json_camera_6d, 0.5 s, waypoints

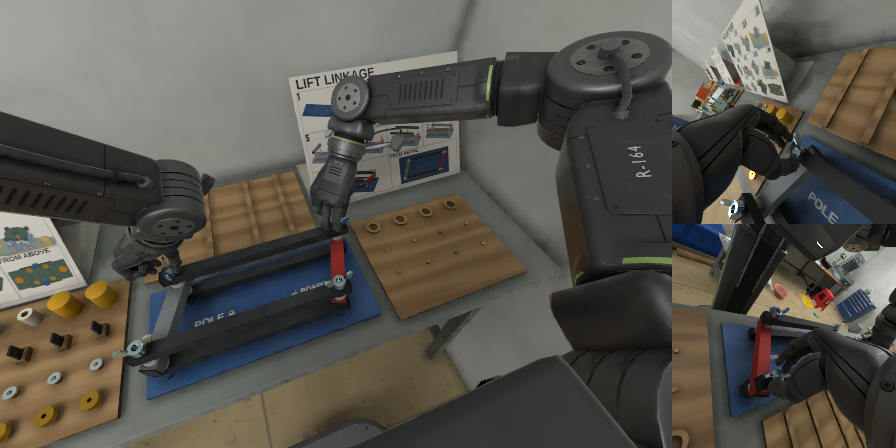R 5 -10 547, 0 64 77, -44 69 -58, 21, tips 13 22 104, 20 57 105, 6 56 105, -8 34 55, -18 33 50. L -280 69 477, 0 64 77, 100 8 -6, 22, tips 12 -22 104, 20 -56 105, 5 -57 105, -8 -34 55, -18 -33 50. Base. Head -20 50. Camera 540, 0 -64 -77
{"right": {"position": [0.005, -0.010, 0.547], "rotation": [0.900, 0.335, -0.278, -0.436, 0.689, -0.579], "gripper": 0.021, "thumb": [0.013, 0.022, 0.104], "index": [0.020, 0.057, 0.105], "middle": [0.006, 0.056, 0.105], "ring": [-0.008, 0.034, 0.055], "little": [-0.018, 0.033, 0.050]}, "left": {"position": [-0.280, 0.069, 0.477], "rotation": [0.097, -0.763, 0.639, 0.995, 0.075, -0.061], "gripper": 0.022, "thumb": [0.012, -0.022, 0.104], "index": [0.020, -0.056, 0.105], "middle": [0.005, -0.057, 0.105], "ring": [-0.008, -0.034, 0.055], "little": [-0.018, -0.033, 0.050]}, "base": [0.000, 0.000, 0.000], "head": [-0.352, 0.869]}

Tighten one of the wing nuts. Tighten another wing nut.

{"right": {"position": [0.003, -0.006, 0.546], "rotation": [-0.058, 0.764, -0.642, -0.998, -0.043, 0.039], "gripper": 0.021, "thumb": [0.013, 0.022, 0.104], "index": [0.020, 0.056, 0.105], "middle": [0.006, 0.056, 0.105], "ring": [-0.008, 0.034, 0.055], "little": [-0.018, 0.033, 0.050]}, "left": {"position": [-0.281, 0.070, 0.479], "rotation": [0.907, -0.323, 0.269, 0.421, 0.692, -0.587], "gripper": 0.022, "thumb": [0.012, -0.023, 0.104], "index": [0.020, -0.056, 0.105], "middle": [0.005, -0.057, 0.105], "ring": [-0.008, -0.034, 0.055], "little": [-0.018, -0.033, 0.050]}, "base": [0.000, 0.000, 0.000], "head": [-0.351, 0.869]}
